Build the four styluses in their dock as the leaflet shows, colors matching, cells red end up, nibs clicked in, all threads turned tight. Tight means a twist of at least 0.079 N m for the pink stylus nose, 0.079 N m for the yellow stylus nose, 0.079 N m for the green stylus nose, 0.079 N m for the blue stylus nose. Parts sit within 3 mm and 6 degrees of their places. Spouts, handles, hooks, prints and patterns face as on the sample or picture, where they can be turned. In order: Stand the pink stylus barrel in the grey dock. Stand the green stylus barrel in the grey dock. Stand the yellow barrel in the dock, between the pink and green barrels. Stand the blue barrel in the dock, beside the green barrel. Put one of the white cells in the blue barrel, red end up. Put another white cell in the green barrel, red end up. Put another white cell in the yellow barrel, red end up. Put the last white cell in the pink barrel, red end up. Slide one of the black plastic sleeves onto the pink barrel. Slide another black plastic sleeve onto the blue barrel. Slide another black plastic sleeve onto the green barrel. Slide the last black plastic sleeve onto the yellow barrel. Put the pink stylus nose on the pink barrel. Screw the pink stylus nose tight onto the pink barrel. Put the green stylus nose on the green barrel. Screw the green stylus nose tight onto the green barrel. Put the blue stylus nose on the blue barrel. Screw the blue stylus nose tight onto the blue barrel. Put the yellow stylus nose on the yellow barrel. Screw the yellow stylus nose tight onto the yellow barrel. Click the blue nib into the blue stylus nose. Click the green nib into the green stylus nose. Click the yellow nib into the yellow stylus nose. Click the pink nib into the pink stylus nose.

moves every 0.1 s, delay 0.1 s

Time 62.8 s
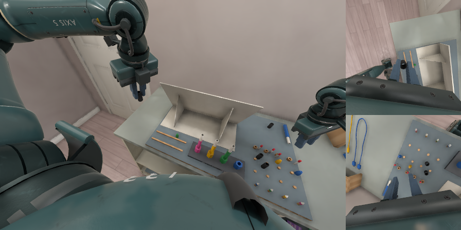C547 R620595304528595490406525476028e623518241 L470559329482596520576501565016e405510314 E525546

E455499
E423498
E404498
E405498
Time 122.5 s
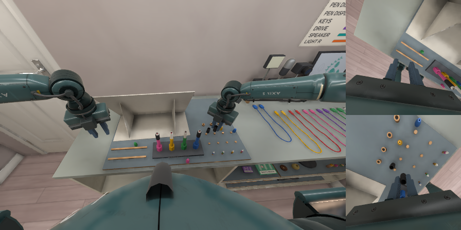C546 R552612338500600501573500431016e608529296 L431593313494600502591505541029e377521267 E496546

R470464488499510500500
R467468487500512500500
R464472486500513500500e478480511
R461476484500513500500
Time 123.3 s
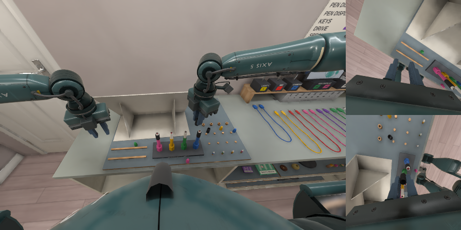C546 R520587325501600501542500409016e589514305 L431593313494600502591505541029e377521267 E496546

R482510493500507501500
R491512497500503501500
R497508498
hold
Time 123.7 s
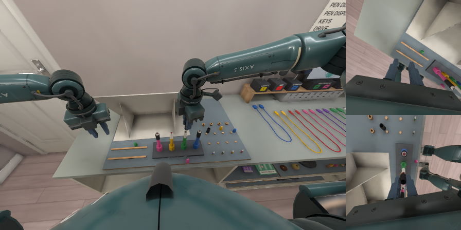C546 R514591322500600501533501406016e585515307 L431593313494600502591505541029e377521267 E496546

R500500500
hold
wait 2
R500504500
R500508500
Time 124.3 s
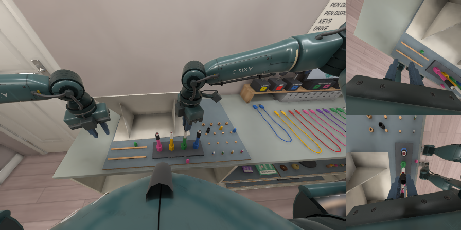C546 R513591322500600501533501406016e584515308 L431593313494600502591505541029e377521267 E496546

R500508500
R500507500
R500506500e497499501
R500506500
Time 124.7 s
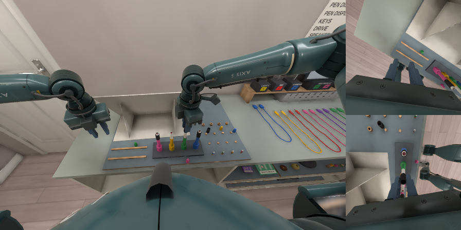C546 R513595322500600501534501406016e584517308 L431593313494600502591505541029e377520267 E496546

R500508500
R501512500
R501514500
R500516500
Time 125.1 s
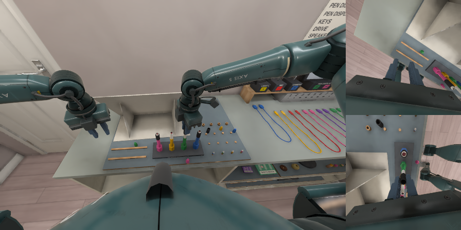C546 R513598322500600501534501406016e583518309 L431594313494600502591505541029e377521267 E496546

R500516500
R500515500
R500513500
R501511500
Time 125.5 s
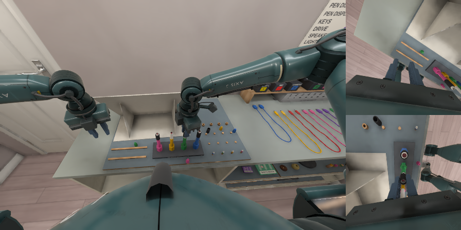C546 R513604322500600501533501406016e582522310 L431594313494600502591505541029e377521267 E496546

R500507500
hold
hold
hold
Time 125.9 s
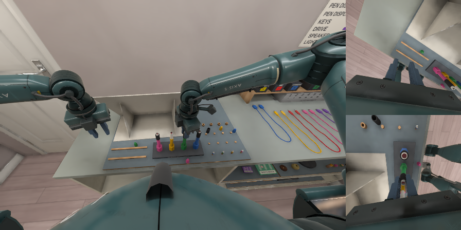C546 R513605322500600501533501406016e582522311 L431594313494600502591505541029e377521267 E496546

R501503500
R501501500499500500513
hold
R500500500
hold
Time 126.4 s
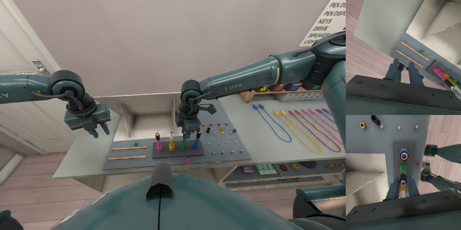C546 R513606322500600500533500406029e582522310 L431594313494600502591505541029e377521267 E496546

R500497500
R502489501
R506480505500498500500
R520477514500492500500
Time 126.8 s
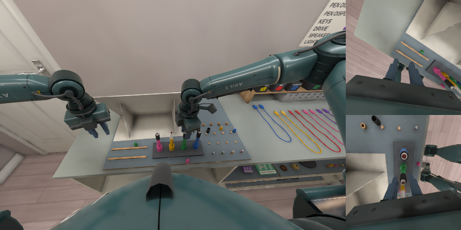C546 R514603322500600500534500406029e583521310 L431594313494600502591505541029e377521267 E496546

R533482524500486500500
R540496529500483500500e529502486
R543510530500483500500e525508488
R541521529500483500500
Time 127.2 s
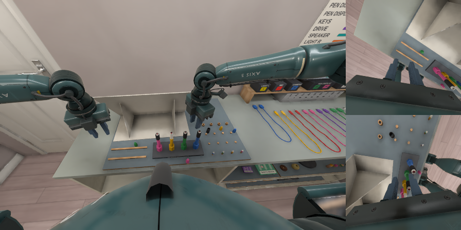C546 R526597331500600500550500413029e593520305 L431594313494600502591505541029e377521267 E496546

R538528527500484499500
R535534525500485499500
R531538522501487500500
R522537516501491500500
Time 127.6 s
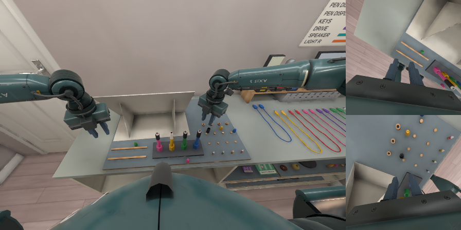C546 R543608343500600500569499427029e600527302 L431593313494600502591505541029e377521267 E496546

R514533511501494500500
R507526506
R503518502500499500500
R501509500
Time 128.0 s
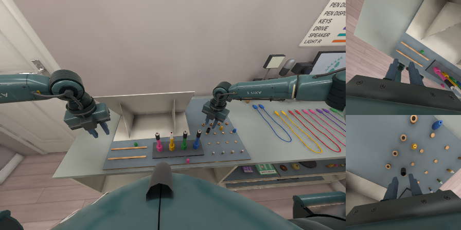C546 R550623348500600500576500435029e600536303 L431593313494600502591505541029e377521267 E496546

R500503500
hold
hold
R499510500e497501502
R499519500
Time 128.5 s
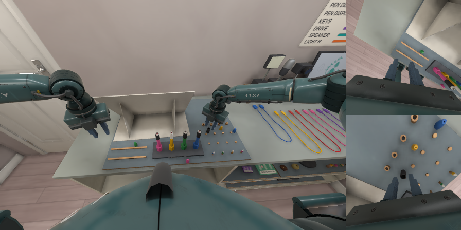C546 R550625348500600500576500435029e600536303 L431593313494600502591505541029e377521267 E496546

R500519500
R501512500
R500505500
hold
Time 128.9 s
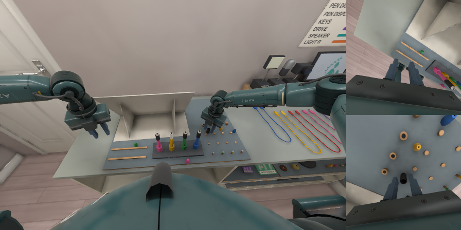C546 R550632348500600500576500435029e598540304 L431594313494600502591505541029e377521267 E496546

hold
R500500500500500500471
hold
hold
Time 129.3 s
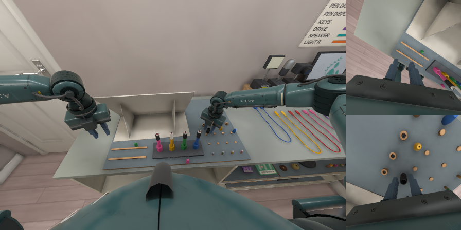C546 R550632348500600500576500435024e598540305 L431594313494600502591505541029e377521267 E496546

hold
R500498500
R500492500
R500484500
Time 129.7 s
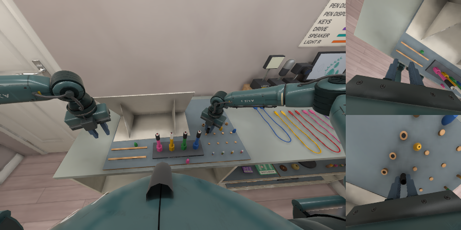C546 R550632348500600500576500435016e598540304 L431594313494600502591505541029e377521267 E496546

R500473499
R499464499500499500500
R495455498500498500500
R491450495500497500500e504475494
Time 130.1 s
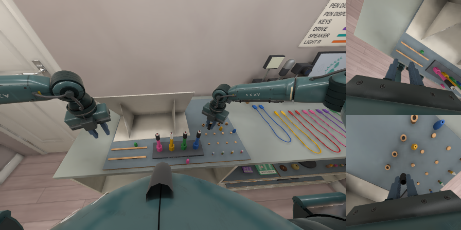C546 R550619348500600500576500435016e602532302 L431594313494600502591505541029e377521267 E496546

R486448492500496499500e499473496
R481450490499495499500
R474455487499493500500
R468460483499490500500
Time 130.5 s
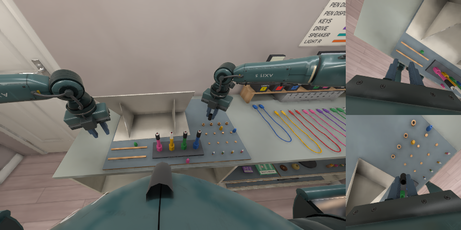C546 R543596344501600501580500440016e600521301 L431593313494600502591505541029e377520267 E496546

R463468480500489500500
R458475478500488500500
R455485476500487500500e472486511
R452493475500486500500e468489513
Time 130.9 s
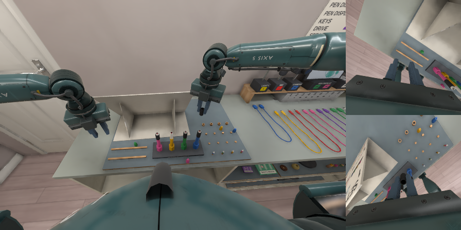C546 R526583335501600501589500455016e591514304 L431593313494600502591505541029e377520267 E496546

R452502475499486500500e465495514
R454509476499487501500e464501514
R461514480500489501500e467505512
R470516485500491501500e474506509
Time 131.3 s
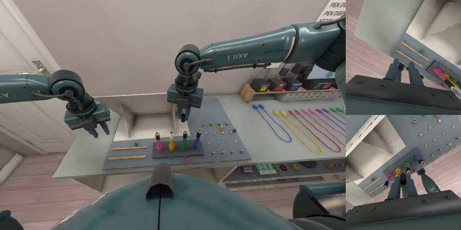C546 R508584326501600500596499472016e579513309 L431594313494600502591505541029e377521267 E496546

R481516490500494501500
R491514495
R497509498500499500500
hold
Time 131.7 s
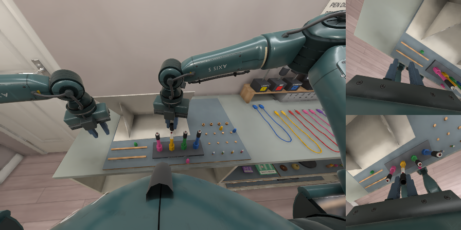C546 R499591321500600500598500481016e571516312 L431593313494600502591505541029e377521267 E496546

hold
hold
R500504501
R500507501
R500508500
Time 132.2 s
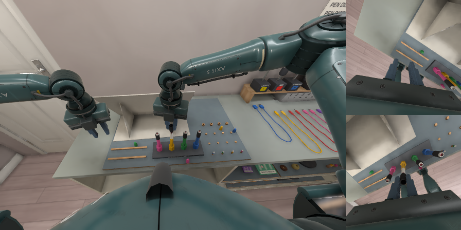C546 R498592321500600500598500481016e570517312 L431593313494600502591505541029e377521267 E496546

R500506500
R500506500
R500506500
R499509500
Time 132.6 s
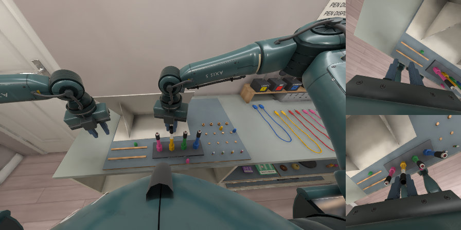C546 R498595321500600500598500482016e570519313 L431593313494600502591505541029e377521267 E496546

R500512499
R501514499
R501516500
R500517500
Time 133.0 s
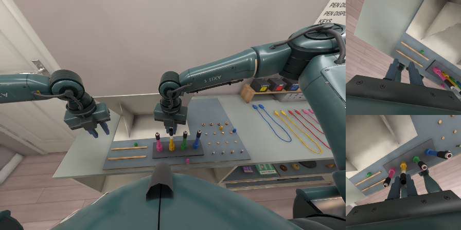C546 R498599321500600500598500482016e569520313 L431593313494600502591505541029e377521267 E496546

R500516500
R501513500
R501511500
R501508500
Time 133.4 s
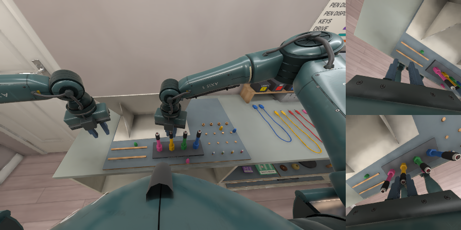C546 R498605321500600500598500482016e568524314 L431593313494600502591505541029e377521267 E496546

hold
hold
R501503500
R501501500500500500513
hold
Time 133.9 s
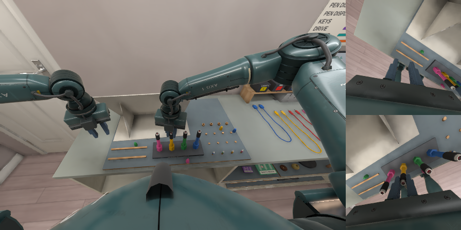C546 R498605321500600500598500482016e568524314 L431593313494600502591505541029e377521267 E496546

R500500500
hold
R500497500
R500488499
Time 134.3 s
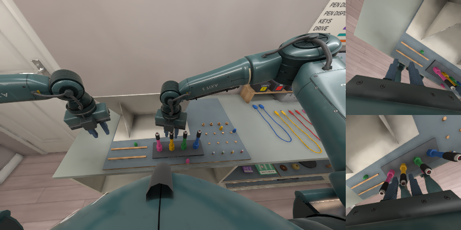C546 R498605321500600500598500482029e568524314 L431593313494600502591505541029e377521267 E496546

R502477498500499500500
R510466493500496500500
R517463486500493500500e522477489
R526483478500490500500e527486489
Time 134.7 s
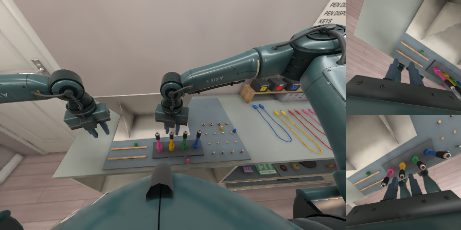C546 R501594319500600501599500485029e575517311 L431593313494600502591505541029e377521267 E496546

R531508474500488500500e529500491
R529530477499489500500
R522543483499491499500
R515550488500493499500
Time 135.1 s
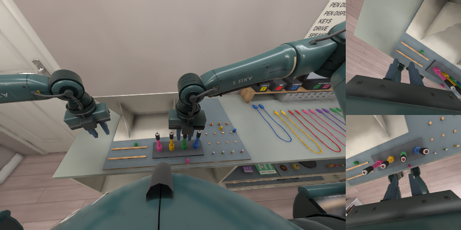C546 R512597310499600501600501500029e583518309 L431593313494600502591505541029e377521267 E496546

R510550491500496500500
R506544495500498500500
R504536498500499500500e494520504
R501527499e494512504
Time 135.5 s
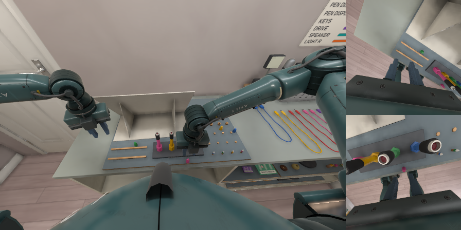C546 R517619306500600500600500507029e583531311 L431593313494600502591505541029e377521267 E496546

R500519500e496511502
R500509500e498505501 Le500500500
hold
hold
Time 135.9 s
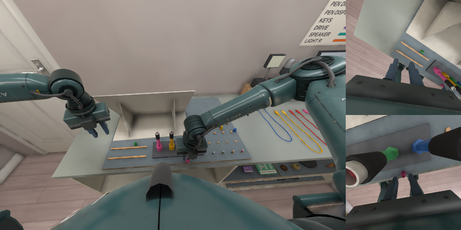C546 R517626305500600500600500508029e582534312 L431593313494600502591505541029e377520267 E496546

hold
R500509500
R500516500
R500517499
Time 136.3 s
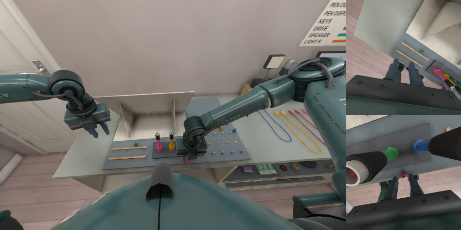C546 R517629305500600500600500508029e581537312 L431594313494600502591505541029e377521267 E496546

R500514500
R500511500
R500507500
R500503500
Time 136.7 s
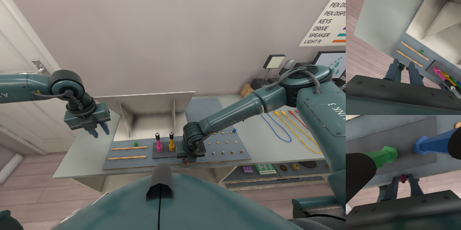C546 R517634305500600500600500508029e580539313 L431594313494600502591505541029e377520267 E496546

R500501500
hold
R500500500500500500471
hold
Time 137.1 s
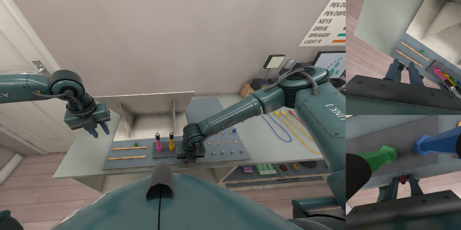C546 R517635305500600500600500507028e580540313 L431594313494600502591505541029e377520267 E496546

hold
hold
hold
hold
R500496500
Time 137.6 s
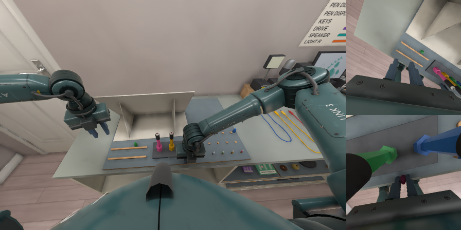C546 R517635305500600500600500507015e580540313 L431594313494600502591505541029e377521267 E496546

R500488500
R500479500
R499470501500499500500
R494461502500497500500
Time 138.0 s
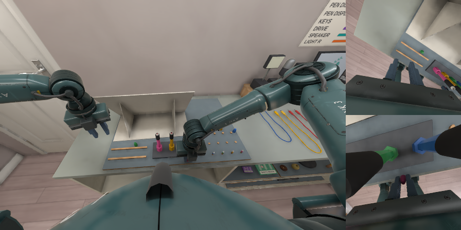C546 R517629305500600500600500508015e582537312 L431594313494600502591505541029e377521267 E496546

R489454504500495500500
R483453507500493500500e492472499
R477454510500490500500e485472500
R471458513499487499500
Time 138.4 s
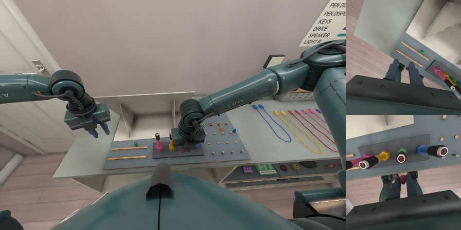C546 R511609308500600501599500516015e581526311 L431594313494600502591505541029e377521267 E496546

R467463514499485499500
R463468516500483500500
R460475518501482501500
R462486517500484501500
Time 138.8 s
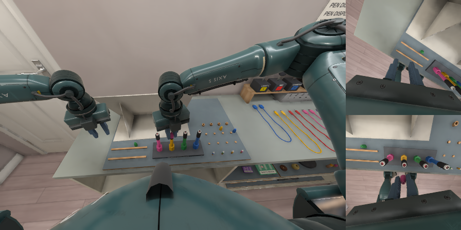C546 R497594314500600500592499539015e570519313 L431594313494600502591505541029e377521267 E496546

R467497514500486500500
R477506510500490500500
R487511506501494500500
R495511503501497501500
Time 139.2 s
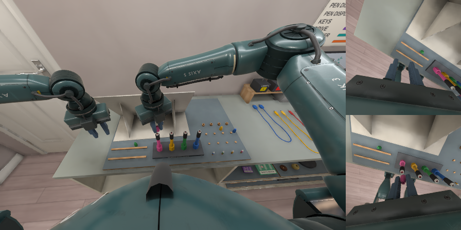C546 R484594319501600500583499556015e556521314 L431594313494600502591505541029e377521267 E496546

hold
R500502500500500500500
hold
R500500500
